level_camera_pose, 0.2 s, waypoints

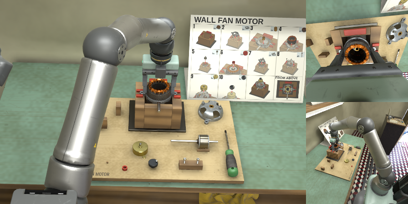R 63 1048 1276, 0 100 0, 100 0 1, 78. Base. Camera 1191, 3 65 76, 100 -4 0
R516762569500600500600500501078 B500500500

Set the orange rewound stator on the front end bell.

R516762569499600500600501501090
